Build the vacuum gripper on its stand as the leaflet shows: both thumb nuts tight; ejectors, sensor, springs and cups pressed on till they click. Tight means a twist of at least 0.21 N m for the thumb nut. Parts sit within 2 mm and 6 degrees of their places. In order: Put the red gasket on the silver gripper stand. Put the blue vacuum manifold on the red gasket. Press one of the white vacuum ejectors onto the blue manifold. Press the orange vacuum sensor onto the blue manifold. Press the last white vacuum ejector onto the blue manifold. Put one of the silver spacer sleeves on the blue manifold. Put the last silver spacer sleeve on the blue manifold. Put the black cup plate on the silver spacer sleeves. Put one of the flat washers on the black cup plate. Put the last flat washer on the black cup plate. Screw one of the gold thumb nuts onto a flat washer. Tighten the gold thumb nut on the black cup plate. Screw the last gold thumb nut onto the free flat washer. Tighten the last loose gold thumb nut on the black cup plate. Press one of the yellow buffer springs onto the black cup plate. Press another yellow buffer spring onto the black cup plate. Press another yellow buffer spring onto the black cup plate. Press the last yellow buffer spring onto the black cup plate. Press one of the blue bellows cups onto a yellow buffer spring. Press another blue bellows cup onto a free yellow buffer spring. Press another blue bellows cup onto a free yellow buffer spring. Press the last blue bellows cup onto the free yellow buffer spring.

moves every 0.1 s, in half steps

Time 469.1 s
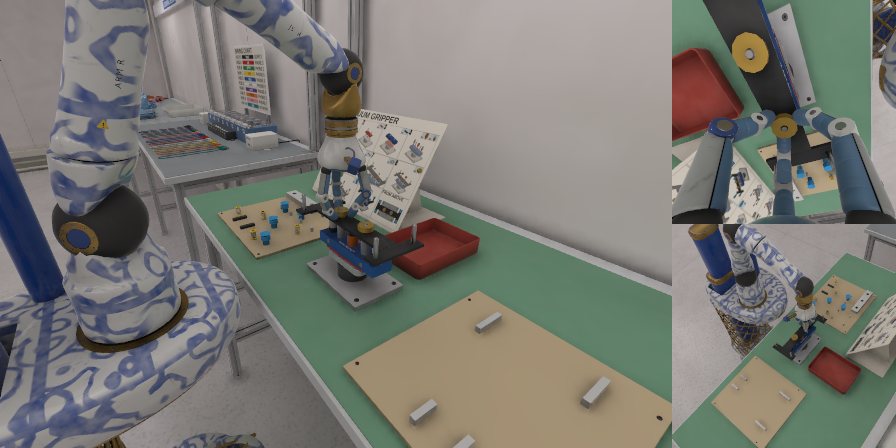C526 R498568410500600500408500538024t500480647i518509647m483510647e440470366

R501500498500608500500i488494494
R499500498500612500500m511493494
R498500499498612499500
R498498499498612499500i488495495
R500498500500614500500
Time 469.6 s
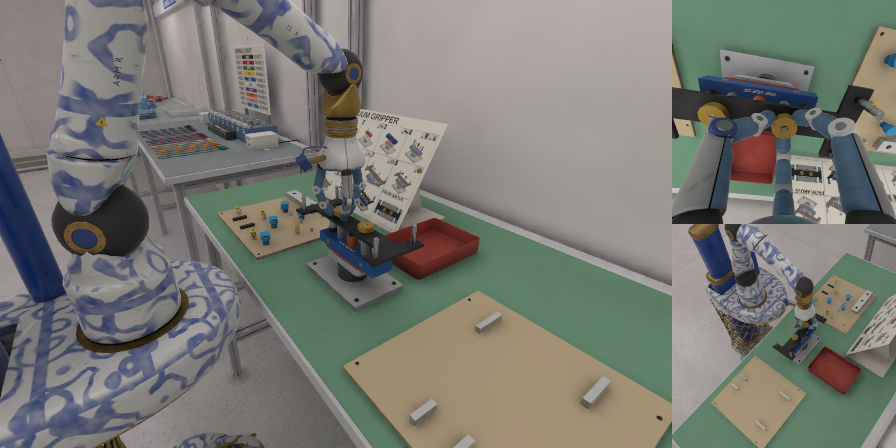C526 R498569410500600500487500599023t500481646i517510646m483509646e439469368

R500500500500614500500
R500500500500612500500
R500498500500612500500
R500498500500614500500
R500500500500614500500
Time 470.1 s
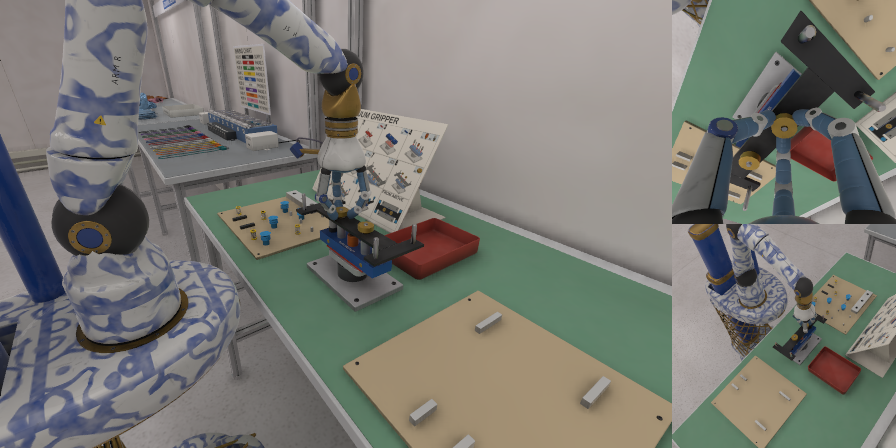C526 R498569410500600500581500559023t500480646i518510646m483509646e438469370

R499500502500612500500
R499498502498612499500
R500498500498612499500
R500500500500612500500
R500500500501612498500
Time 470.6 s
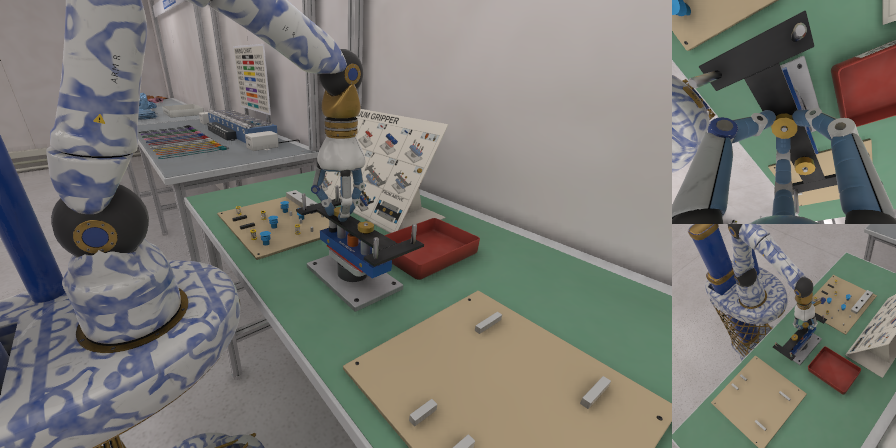C526 R498569410500600500591500458023t500480646i517510646m483509646e437469372

R500498500500614500500
R500498500500614500500m512495495
R502500501498612499500
R502500501498612499500
R502500501500612500500
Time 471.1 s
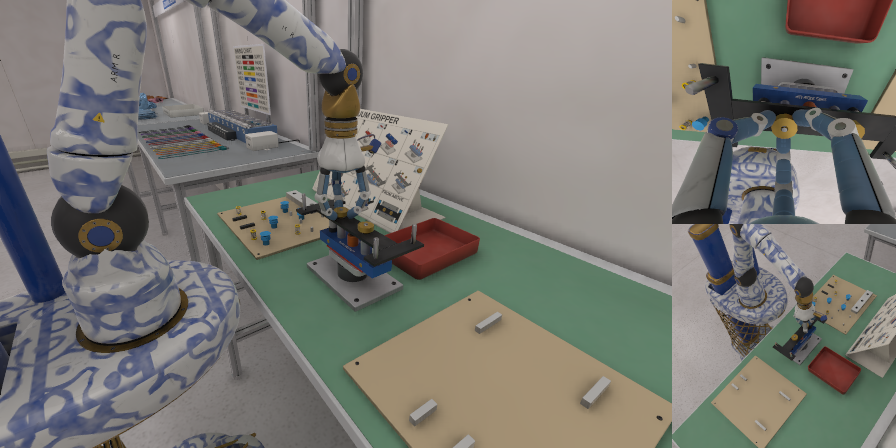C526 R498569410500600500508500400024t500481646i517510646m482509647e436469373

R500498500501604498500t500504498i494497497m506497497
R500498500500590500500t500499500i500499500m501500500
R500500500500564500500i501500500m499500500
R502500499500530500500t500499500i501501500m498501500
Rt500498500i501502500
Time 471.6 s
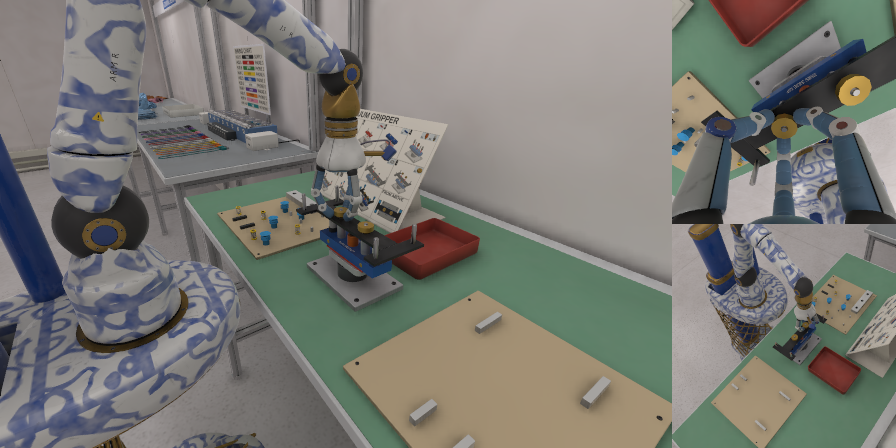C526 R498569410500600500451500413028t500478646i519510647m481511647e435469374

Rt500497500i502502500m498501500
Rt500493500i506504500m494503500
R498500499498490499500
R498500499500462500500m496503500
R500498500500430500500
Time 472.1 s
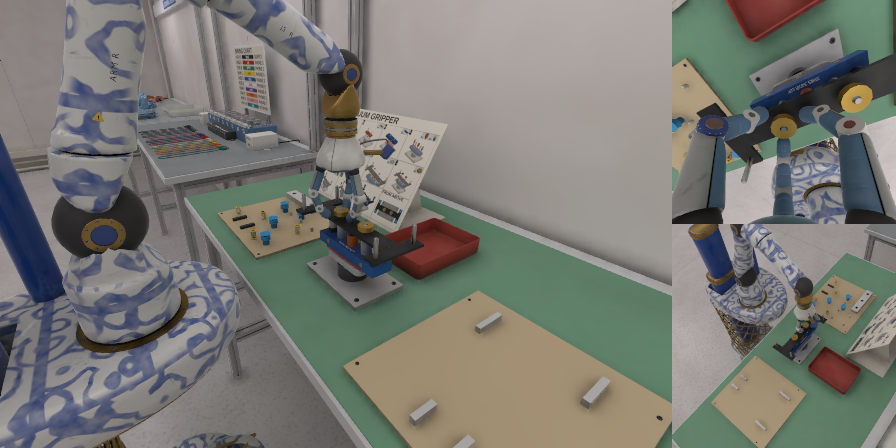C526 R498569410500600500469500405042t500471647i525514647m475514647e435469374

R500498500500406500500
R500500500500394500500e507500489
R500500500500390500500
R500500500500388500500
R499500502502386501500
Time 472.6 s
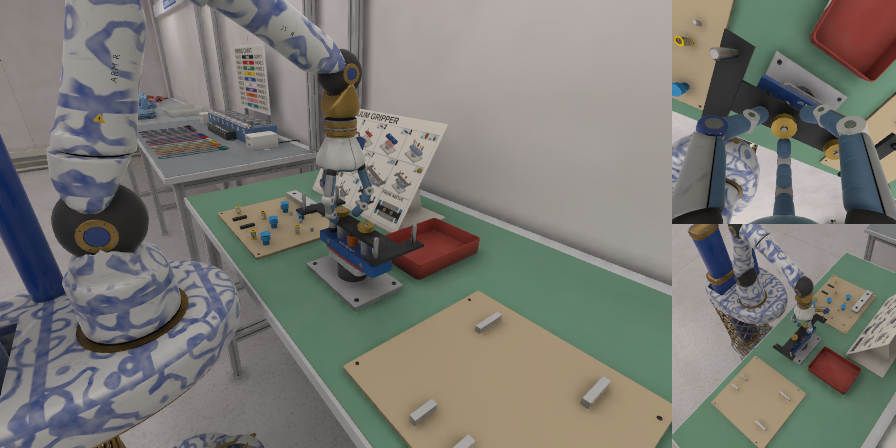C526 R498569410500600500564500423042t500471647i525514647m475515647e436469372

R500500500501388502500
R501500498499388502500
R500500500500388500500
R500500500500388500500
R500498500500388500500
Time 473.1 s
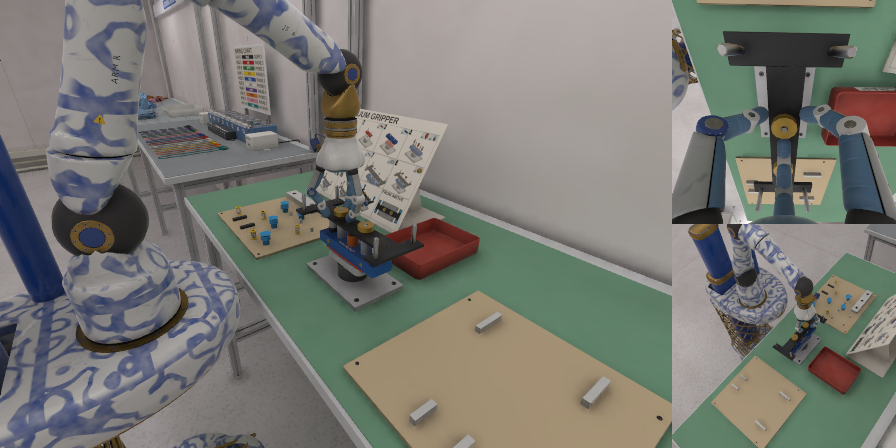C526 R498569410500600500598500519042t500471647i525515647m475515647e437469371

R500500500500388500500
R500500500500388500500
R500500500499388502500
R500500500499388502500
R501500498500388500500
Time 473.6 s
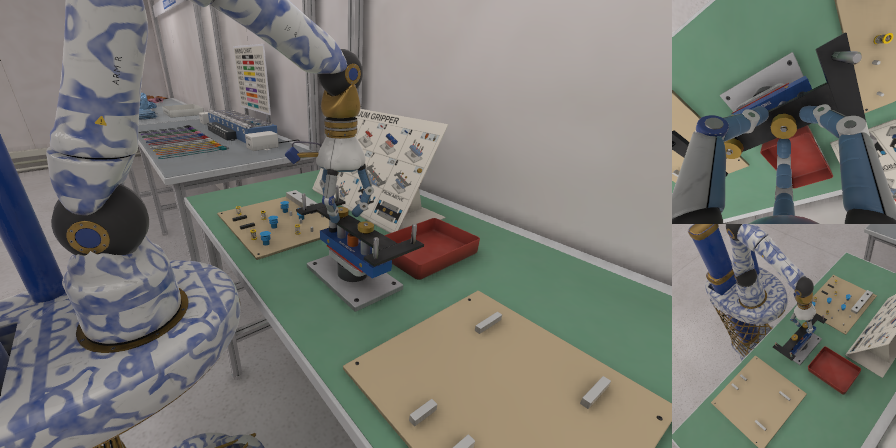C526 R498569410500600500531500595042t500471647i525515647m475515647e438469369

R500500500502386501500
R500500500500388500500
R500500500500388500500t500504500i496498500m504497500
R500498500500388500500t500505500i495497500m505497500e509502488
R500498500500388500500t500505500i495497500m505497500
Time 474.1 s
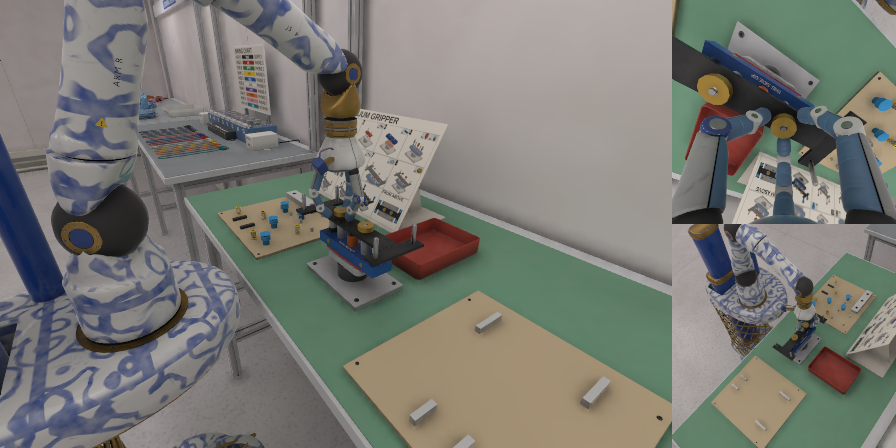C526 R498569410500600500432500573034t500475646i522513647m478512647e439469367

R501500498500388500500t500505500i495497500m506497500
R500500500500394500500t500505500i495497500m505497500
R500500500500414500500t500505500i495497500m506497500
R500500500500446500500t500505500i499499500m501500499
R500500500500498500500t500502499i496497498m505499498
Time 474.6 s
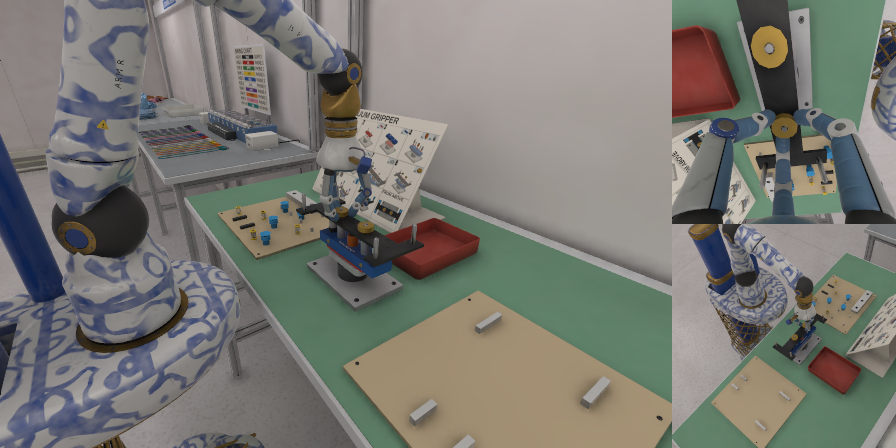C526 R498569410500600500400500509026t500480647i518511648m481510648e441470365

R500500500500548500500t500505498i492495496m510497496
R498500499500586500500t500507496i488493494m514493494
R498500499500606500500t500508496i487493493m513492493
R501500498500612500500t500509496i487494494m512493494
R501500498500612500500i487495494
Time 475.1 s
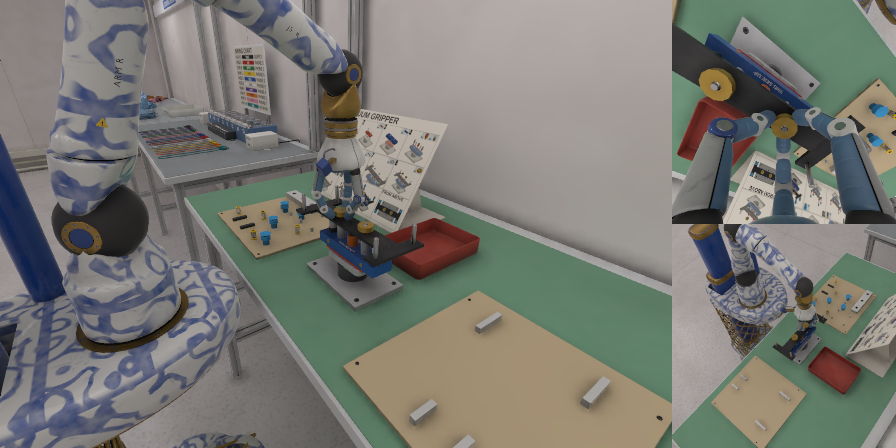C526 R498569410500600500443500582023t500481646i518509647m483509647e439469367

R498498499500612500500
R498498499500614500500
R500500500500614500500
R500500500500612500500
R500498500500612500500
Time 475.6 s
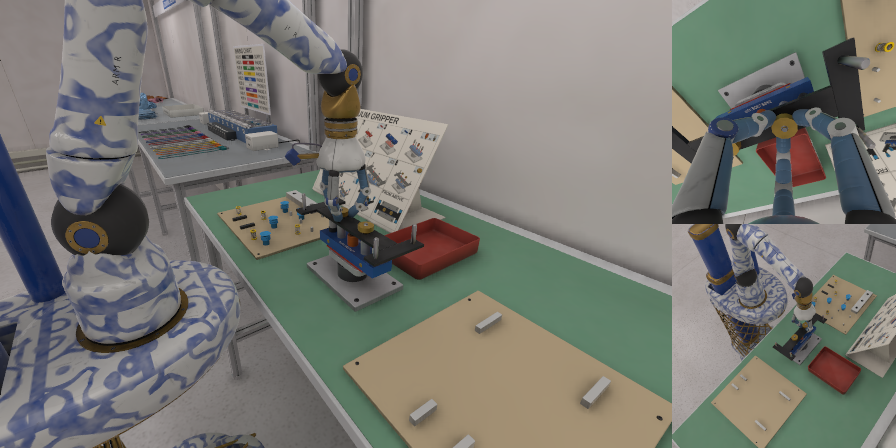C526 R498569410500600500544500590023t500481646i518510647m483509647e438469369

R500498500500612500500
R500500500500612500500
R499500502500614500500
R499498502500614500500
R500498500500612500500
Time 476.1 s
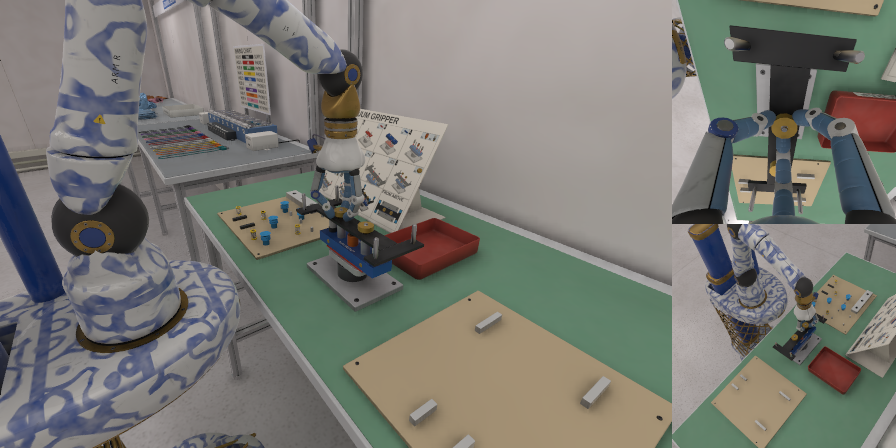C526 R498569410500600500600500505023t500481646i518510647m483509647e437469371

R500500500500612500500
R500500500500612500500
R502500501500614500500i487495494m511493494
R502500501500614500500
R502500501498612499500
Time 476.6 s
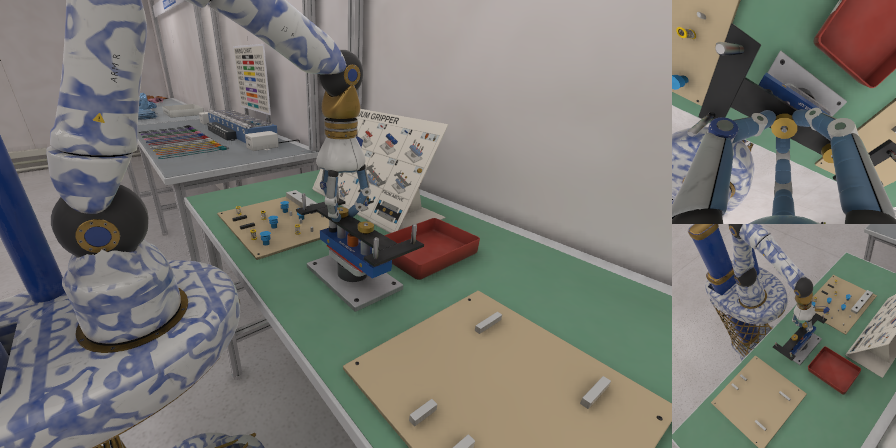C526 R498569410500600500553500415023t500480646i517510647m482508647e437469372

R500500500498612499500
R500500500501612498500
R500498500501608498500t500506498i492497497m508496497
R500498500500594500500t500501499i498499499m502499499
R500500500500572500500t500499500i500501500m499500500
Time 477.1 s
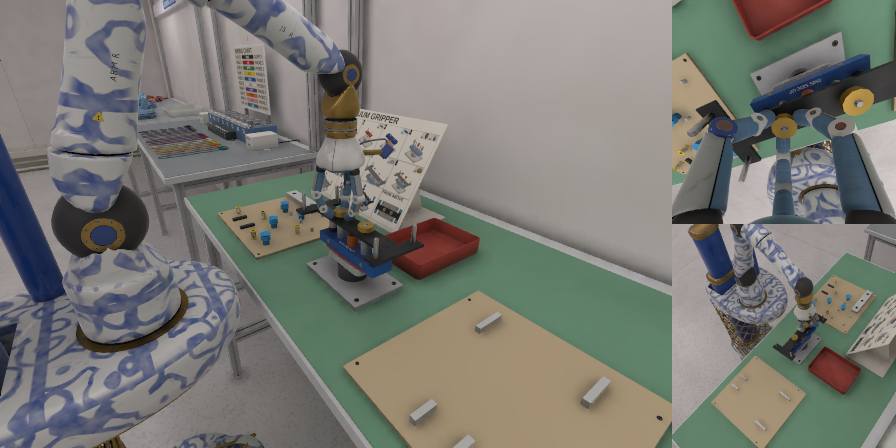C526 R498569410500600500461500408025t500480647i518510647m482509647e435469374

R500500500500540500500t500499500i501501500m498500500
Rt500498500i501501500m498500500
Rt500498500i502502500m498501500
R501500498t500493500i506504500m493504500
Ri506504500m494505500
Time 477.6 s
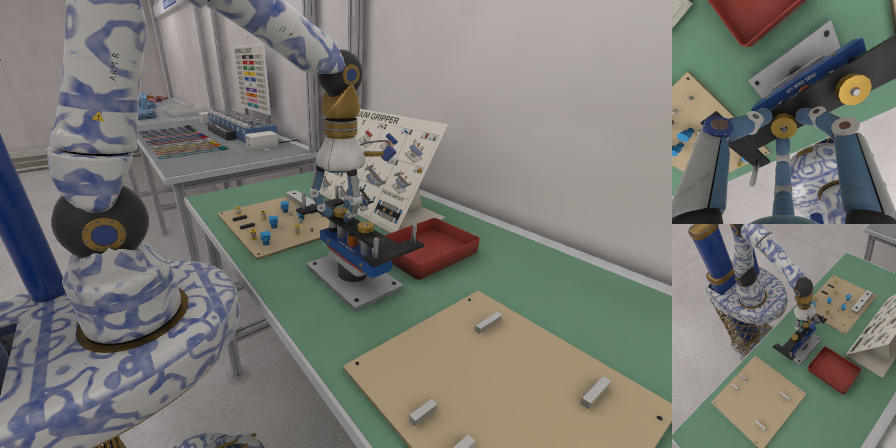C526 R498569410500600500451500413036t500474647i522513647m477511647e435469374

R500500500500498500500
R500500500500478500500m499502500
R500500500500452500500
R500498500500428500500
R500498500500408500500i501500500
